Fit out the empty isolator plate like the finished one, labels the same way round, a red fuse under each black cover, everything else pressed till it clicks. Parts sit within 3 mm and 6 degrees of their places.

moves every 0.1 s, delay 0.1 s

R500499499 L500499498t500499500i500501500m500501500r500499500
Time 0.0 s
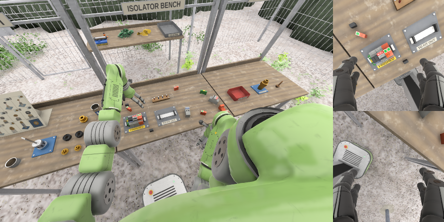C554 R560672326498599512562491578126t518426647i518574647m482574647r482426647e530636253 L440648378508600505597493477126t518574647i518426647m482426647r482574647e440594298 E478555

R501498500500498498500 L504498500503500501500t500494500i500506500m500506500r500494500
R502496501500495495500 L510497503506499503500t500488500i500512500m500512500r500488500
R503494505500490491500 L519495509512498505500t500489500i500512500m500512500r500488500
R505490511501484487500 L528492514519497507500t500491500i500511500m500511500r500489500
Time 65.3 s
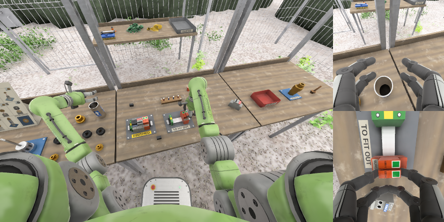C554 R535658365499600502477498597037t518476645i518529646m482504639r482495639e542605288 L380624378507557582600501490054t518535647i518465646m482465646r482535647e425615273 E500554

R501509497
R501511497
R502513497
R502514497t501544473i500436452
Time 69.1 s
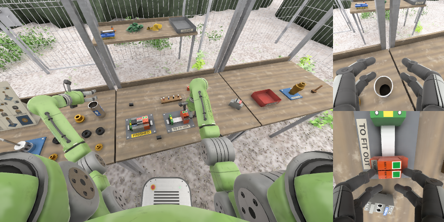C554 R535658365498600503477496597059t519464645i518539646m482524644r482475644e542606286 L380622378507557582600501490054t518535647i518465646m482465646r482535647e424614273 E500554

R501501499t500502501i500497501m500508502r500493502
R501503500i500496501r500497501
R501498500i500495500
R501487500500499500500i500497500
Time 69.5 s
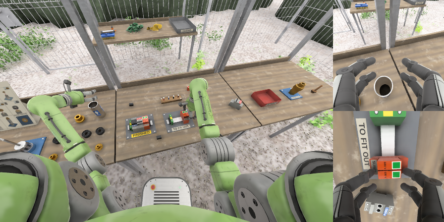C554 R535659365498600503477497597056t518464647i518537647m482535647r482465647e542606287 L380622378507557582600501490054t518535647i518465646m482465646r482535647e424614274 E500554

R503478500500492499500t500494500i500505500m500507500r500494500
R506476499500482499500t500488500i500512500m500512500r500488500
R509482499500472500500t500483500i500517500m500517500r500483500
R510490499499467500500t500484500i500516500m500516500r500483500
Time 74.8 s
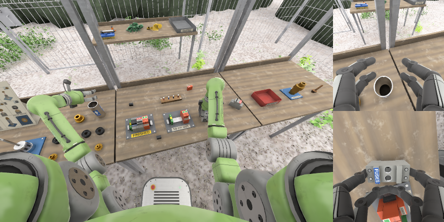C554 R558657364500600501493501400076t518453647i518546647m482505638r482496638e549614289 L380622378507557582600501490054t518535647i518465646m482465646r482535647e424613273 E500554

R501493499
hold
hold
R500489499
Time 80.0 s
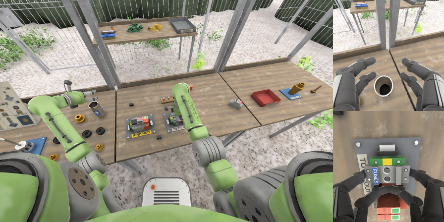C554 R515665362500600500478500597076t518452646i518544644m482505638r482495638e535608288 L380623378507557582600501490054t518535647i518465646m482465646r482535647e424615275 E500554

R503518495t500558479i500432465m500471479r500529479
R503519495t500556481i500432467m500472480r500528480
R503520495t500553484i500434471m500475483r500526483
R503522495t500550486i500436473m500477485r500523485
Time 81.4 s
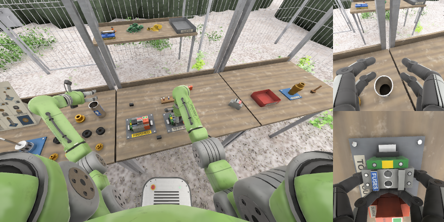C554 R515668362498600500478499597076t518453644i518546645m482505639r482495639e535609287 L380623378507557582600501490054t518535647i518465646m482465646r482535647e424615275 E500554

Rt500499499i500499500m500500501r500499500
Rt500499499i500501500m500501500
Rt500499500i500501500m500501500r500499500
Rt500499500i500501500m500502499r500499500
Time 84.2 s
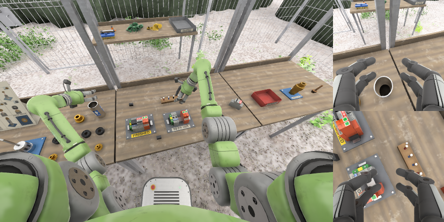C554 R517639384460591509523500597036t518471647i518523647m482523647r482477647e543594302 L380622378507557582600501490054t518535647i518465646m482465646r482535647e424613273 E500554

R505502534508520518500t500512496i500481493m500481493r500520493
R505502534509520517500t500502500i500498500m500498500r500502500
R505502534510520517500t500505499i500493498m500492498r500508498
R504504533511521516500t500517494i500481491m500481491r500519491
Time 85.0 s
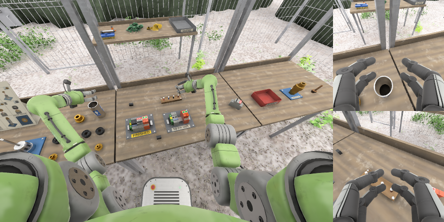C554 R520645413443561555570500572018t518482646i518516646m482517645r482484645e549606301 L380622378507557582600501490054t518535647i518465646m482465646r482535647e424613273 E500554

R501529503
R500517499
hold
R500500498501500500500
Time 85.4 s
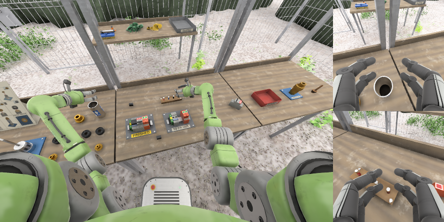C554 R520654415444558559573500569024t518480647i518520647m482520647r482480646e549612300 L380622378507558581600501490054t518535647i518465646m482465646r482535647e424613273 E500554

R501500498
hold
R501501499
R500506499
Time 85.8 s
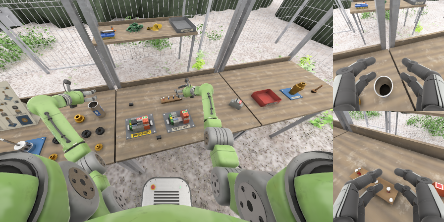C554 R520655414444558559573500569024t518480647i518520647m482520647r482480646e549612300 L380622378507557582600501490054t518535647i518465646m482465646r482535647e424613273 E500554

R500512499
R500516498
R500515498
R500510498
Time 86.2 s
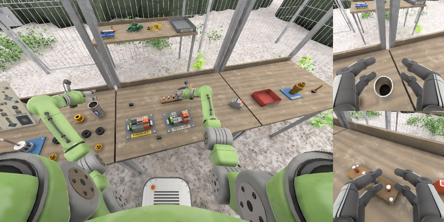C554 R520661414444558559573500569024t518480647i518520647m482520647r482480646e549614301 L380622378507557582600501490054t518535647i518465646m482465646r482535647e424613273 E500554

hold
hold
R501499499t500503500i500497500m500497500r500503500
Rt500505500i500495500m500495500r500505500
Rt500505500m500495500
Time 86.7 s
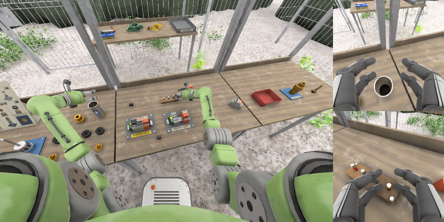C554 R520662414444558559573500569019t518482647i518518647m482518647r482482647e549614301 L380622378507557582600501490054t518535647i518465646m482465646r482535647e424613273 E500554

Rt500505500i500495500m500494500r500505500
Rt500505500i500495500m500494500r500505500
Rt500505500i500495500m500494500r500505500
Rt500505500i500495500m500494500r500505500
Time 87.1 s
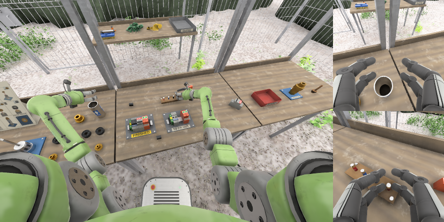C554 R520662414444558559573500569007t518489647i518513647m482512647r482487647e549614301 L380622378507557582600501490054t518535647i518465646m482465646r482535647e424613273 E500554

Rt500505500i500495500m500497500r500505500
Rt500505500i500495500m500499499r500500499
Rt500504500i500495500r500500499
R500498499t500501499i500497499m500494498r500505498
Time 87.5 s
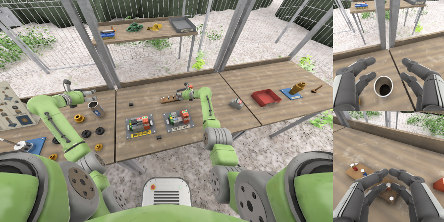C554 R520662414444558559573500569000t518494647i518508647m482512647r482488647e549614301 L380622378507557582600501490054t518535647i518465646m482465646r482535647e424613273 E500554

R500488499t500504497i500493496m500489496r500511496
R501478499m500490497r500510497
R501472499t500502499i500497498m500493498r500507498
R500474498r500507498
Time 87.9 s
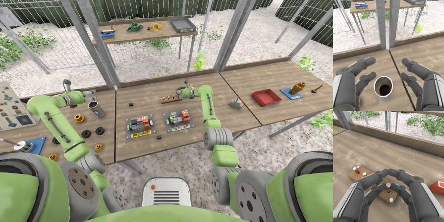C554 R520656414444558560573499569000t518494646i518506646m482510647r482489647e549613300 L380622378507557582600501490054t518535647i518465646m482465646r482535647e424613273 E500554

R500482499m500493497
hold
hold
hold
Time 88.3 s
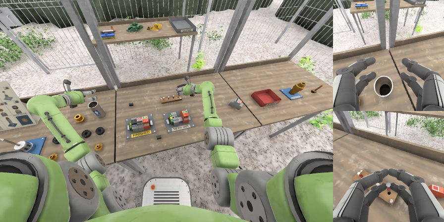C554 R520650414444558559573500569000t518494646i518507646m482510647r482488647e549611300 L380622378507557582600501490054t518535647i518465646m482465646r482535647e424613273 E500554

hold
R500489495500498501500
R500481490500495501500
R499481477500488500500
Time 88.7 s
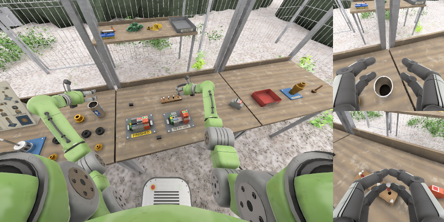C554 R520647413442557558570500571000t518494646i518507646m482510647r482488647e549610299 L380622378507557582600501490054t518535647i518465646m482465646r482535647e424613273 E500554

R497489465500481500500
R495495455500475500500
R494498451500472501500
R494499450500470501500
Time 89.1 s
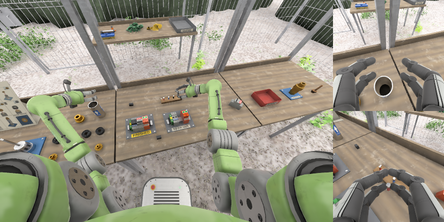C554 R518644398429557541550499587000t518494646i518507646m482510647r482488647e551610297 L380622378507557582600501490054t518535647i518465646m482465646r482535647e424613273 E500554

R493501450499470500500
R493500450499470500500
R493500450499470500500
R494500452499472501500
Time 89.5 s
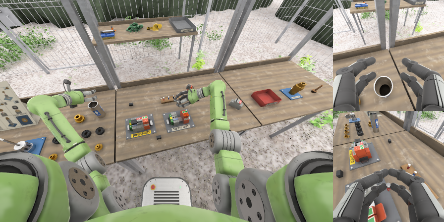C554 R514644377419557509511500599000t518494646i518507646m482510647r482488647e552608295 L380622378507557582600501490054t518535647i518465646m482465646r482535647e424613273 E500554

R494501457499475501500
R495507469499481500500
R497511481499488500500
R499509491
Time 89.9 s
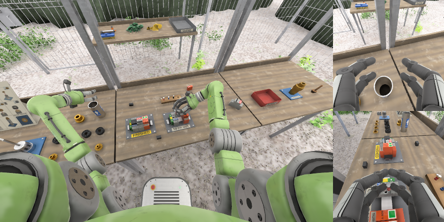C554 R512646362420557484481500598000t518494646i518507646m482510647r482488647e552605295 L380622378507557582600501490054t518535647i518465646m482465646r482535647e424613274 E500554

R500504496
R501500499500499500500
hold
R500499499
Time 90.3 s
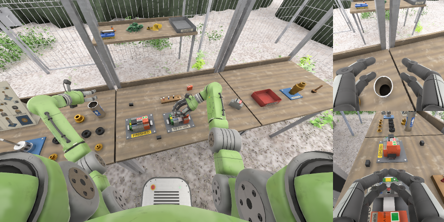C554 R512647360420557481477501597000t518494646i518507646m482510647r482488647e551605296 L380622378507557582600501490054t518535647i518465646m482465646r482535647e424613273 E500554

hold
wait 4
R501501498
R502503497
hold
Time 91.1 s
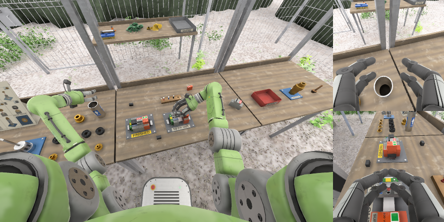C554 R511648360420557481477501597000t518494646i518507646m482510647r482488647e551605296 L380622378507557582600501490054t518535647i518465646m482465646r482535647e424613273 E500554

R502501499
R501505499
R501509499
R500511499
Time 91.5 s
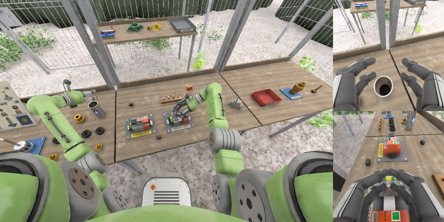C554 R512649360420557481477501597000t518494646i518507646m482510647r482488647e551606296 L380622378507557582600501490054t518535647i518465646m482465646r482535647e424613273 E500554

R500510499
R500507499t500499499i500500499m500496498r500504498
R501502499t500493500i500506500m500503499r500498499
Rt500490501i500510501m500507500r500495500
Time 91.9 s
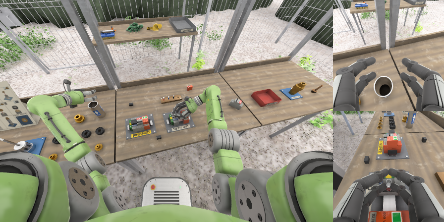C554 R512653360420557481477501597000t518493646i518507646m482510647r482488647e551608296 L380622378507557582600501490054t518535647i518465646m482465646r482535647e424613273 E500554

Rt500491501m500507500r500494500
hold
Ri500503500
Rr500499500
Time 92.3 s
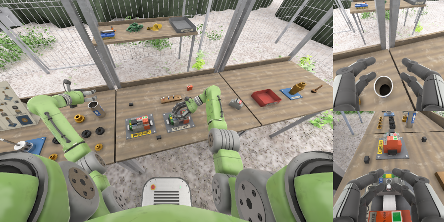C554 R512654360420557481477501597016t518483647i518516647m482517647r482483647e551608296 L380622378507557582600501490054t518535647i518465646m482465646r482535647e424613273 E500554

hold
hold
hold
hold
R502489499500501500500
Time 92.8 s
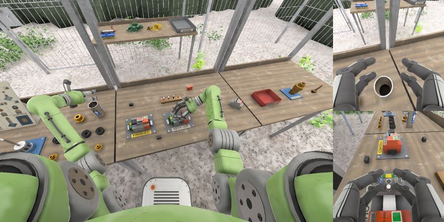C554 R512654360420557481477501597018t518483647i518517646m482518647r482482647e551608296 L380622378507557582600501490054t518535647i518465646m482465646r482535647e424613273 E500554

R506479500500503500500t500497500i500502500m500502500r500498500
R519475503501511499500t500492500i500508500m500508500r500492500
R532479506501518499500t500486500i500513500m500513500r500487500
R542486508500524499500t500483500i500517500m500517500r500483500e512508476 Le500499501
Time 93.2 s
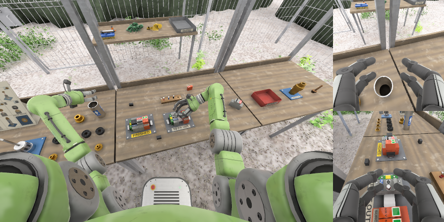C554 R515647361419558487484500599023t518480647i518519646m482520647r482480647e553606293 L380622378507557581600501490054t518535647i518465646m482465646r482535647e425613273 E500554

R546494509499527498500t500482500i500519500m500518500r500482500
R547499509499528498500t500482500i500519500m500519500r500481500
R546500510500528498500t500482500i500519500m500519500r500481500
R546500510500528498500t500485500i500517500m500517500r500483500
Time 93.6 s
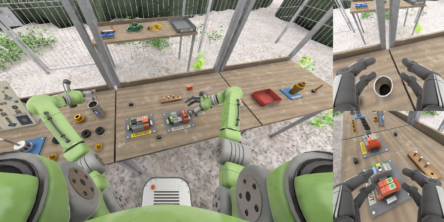C554 R536643366423560520526501597071t518456647i518543647m482543647r482457647e557610280 L380622378507557582600501490054t518535647i518465646m482465646r482535647e424613274 E500554

R545499510500528498500i500511500m500511499r500489499
R546499511499528498500
R545500511499529498500
R545500511499529498500
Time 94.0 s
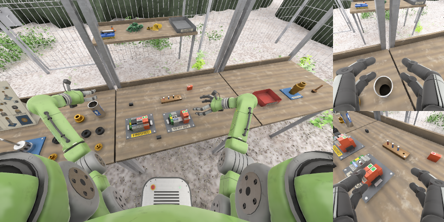C554 R553643371436562545558501582095t518444647i518556647m482556647r482444647e558612275 L380622378507557582600501490054t518535647i518465646m482465646r482535647e424613274 E500554

R545500511499529498500
R545499511499528498500
R545499511499528498500
R544499512498529499500
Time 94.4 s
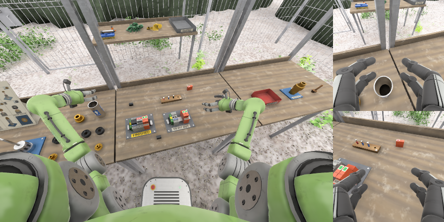C554 R572643376460564565585501552096t518444647i518556647m482557646r482444646e558613270 L380622378507557582600501490054t518535647i518465646m482465646r482535647e424613274 E500554

R544499512498529499500
R545499512498529499500
R545500513498529499500
R544500513498529499500
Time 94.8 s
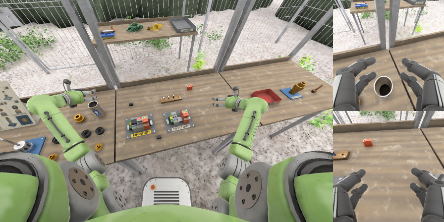C554 R592643382489567574599501514096t518444647i518556647m482557646r482443646e558613271 L380622378507557582600501490054t518535647i518465646m482465646r482535647e424613274 E500554

R544500513498528499500
R544500513498528500500
R543499514498529500500
R540500513498528500500
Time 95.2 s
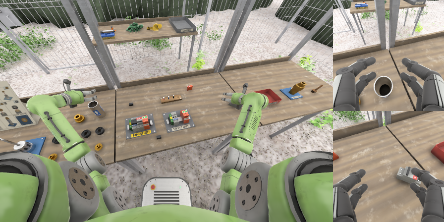C554 R614643387521569569595501469096t518444647i518556647m482557646r482443646e562610280 L380622378507557582600501490054t518535647i518465646m482465646r482535647e424613274 E500554

R537501512498525500500
R526506509499517500500
R514511505499510499500
R505510501
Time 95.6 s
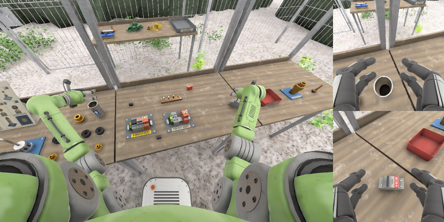C554 R628644391539571559583501444096t518444647i518556647m482557646r482443646e566607287 L380622378507557581600501490054t518535647i518465646m482465646r482535647e424613273 E500554

R501503500500502500500
hold
hold
hold
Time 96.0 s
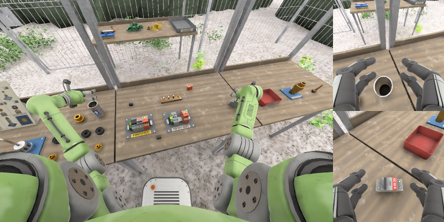C554 R629647392542571557580500440096t518444647i518556647m482557646r482443646e566608288 L380622378507557582600501490054t518535647i518465646m482465646r482535647e424613273 E500554

hold
R500510499t500503500i500498500m500497501r500503501
R500522498t500509500i500490501m500489501r500511501
R500533498t500503500i500498500m500497500r500503500
R501536498t500507500i500490500m500489500r500511500
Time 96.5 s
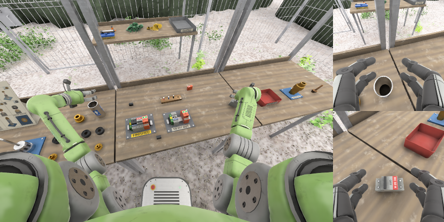C554 R629653392542571557580500440086t518449647i518552647m482551647r482449647e566610288 L380622378507557582600501490054t518535647i518465646m482465646r482535647e424613273 E500554

R500534498t500496499i500504499m500504499r500495499
R500528498500500499500t500496500
R500516499m500506500
R500505499r500497500
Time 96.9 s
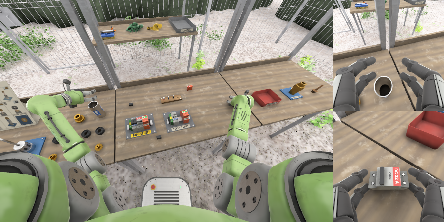C554 R629665391542571556580500440088t518448647i518552647m482552647r482448647e566613288 L380622378507557582600501490054t518535647i518465646m482465646r482535647e424613273 E500554

Rm500501500
Rt500506500i500497500m500497500r500504500
Rt500512500i500491500m500491500r500510500
Rt500512500i500488500m500488500r500512500
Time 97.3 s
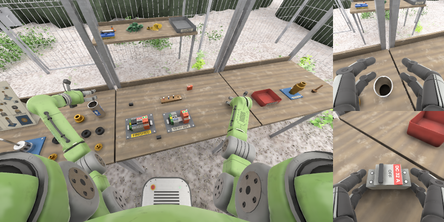C554 R629667391543571556580499440091t518447647i518554646m482554647r482446646e566614288 L380622378507557582600501490054t518535647i518465646m482465646r482535647e424613273 E500554

Rt500504500i500489500m500489500r500506500
Rt500509499i500479499m500481499r500519499
Rt500531494i500451488m500453489r500547488
Rt500550484i500432470m500433471r500569469
Rt500551483i500431467m500432468r500570466
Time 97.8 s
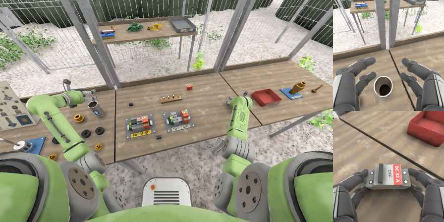C554 R629667391543571556580500440077t518454647i518547647m482546647r482453646e566614288 L380622378507557582600501490054t518535647i518465646m482465646r482535647e424613273 E500554

R500497499
R500488499
R500477500r500568467
R500471499
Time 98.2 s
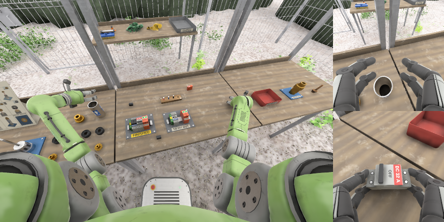C554 R629663391543571556580499440076t518454646i518547646m482546647r482454646e566613288 L380622378507558581600501490054t518535647i518465646m482465646r482535647e424613273 E500554

R499472498
R499481499
R500491500
hold
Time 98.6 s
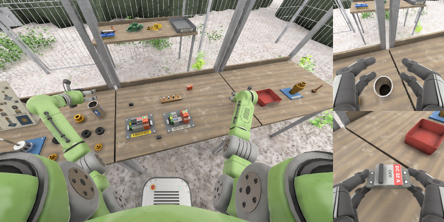C554 R629655391543571556580500440076t518454646i518547646m482546647r482454646e566611288 L380622378507557582600501490054t518535647i518465646m482465646r482535647e424613273 E500554

hold
R499488498
R495476497501497500500
R485466494501490500500
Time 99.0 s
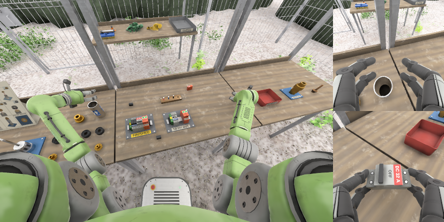C554 R628651391542570557581500441076t518454646i518547646m482546647r482454646e565609287 L380622378507558581600501490054t518535647i518465646m482465646r482535647e424613273 E500554

R474468489500483500500
R465476487500476500500
R459489487500472500500
R457497487500471500500
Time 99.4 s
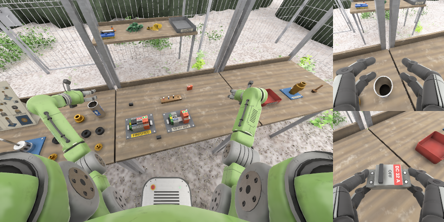C554 R617642388526570566593500463076t518454646i518547646m482546647r482454646e563609281 L380622378507557582600501490054t518535647i518465646m482465646r482535647e424613273 E500554

R457500487500471500500
R457500486500470501500
R457500486500470501500
R457499487500470501500
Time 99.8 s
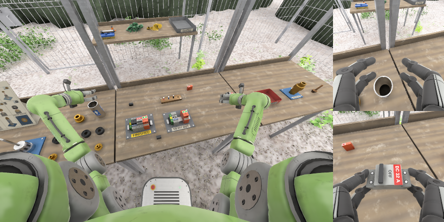C554 R598642383498570571600499504076t518454646i518547646m482546647r482454646e560610274 L380622378507558581600501490054t518535647i518465646m482465646r482535647e424613273 E500554

R457499487500470500500
R456499487499470500500
R456501487499470501500
R456500488500470501500
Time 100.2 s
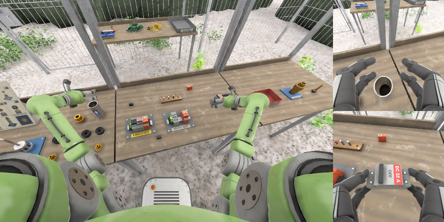C554 R577642377466571562587499549076t518454646i518547646m482546647r482454646e559609273 L380622378507557582600501490054t518535647i518465646m482465646r482535647e424613274 E500554

R456500488500470501500e502499511 Le500499501
R456499488500470501500
R456499487499470500500
R456499488499470500500
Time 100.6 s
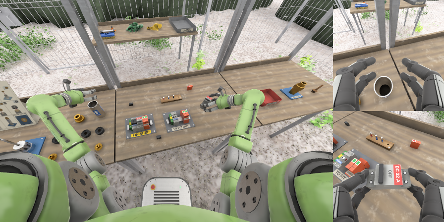C554 R561641373446570546564499577076t518454646i518547646m482546647r482454646e559608276 L380621378507557582600501490054t518535647i518465646m482465646r482535647e424612273 E500554

R456499488500470501500
R455500488500470501500
R455500488499470500500
R455499489499470500500
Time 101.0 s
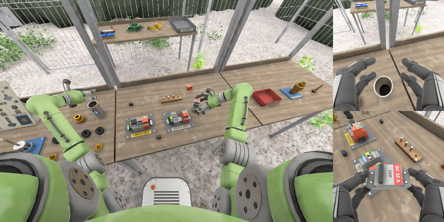C554 R542642368432571520527499596076t518454646i518547646m482546647r482454646e558605283 L380621378507557582600501490054t518535647i518465646m482465646r482535647e424612273 E500554

R455499489499471501500
R457502489500473501500
R463505490500476500500
R476513492500484500500
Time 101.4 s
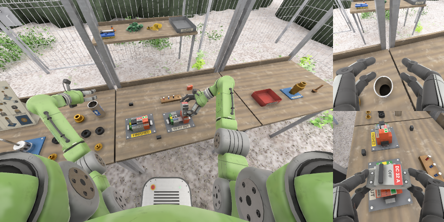C554 R524642363430571491488500599076t518454646i518547646m482546647r482454646e554600292 L380621378507558581600501490054t518535647i518465646m482465646r482535647e424612273 E500554

R489518496500492500500
R498515498
hold
hold
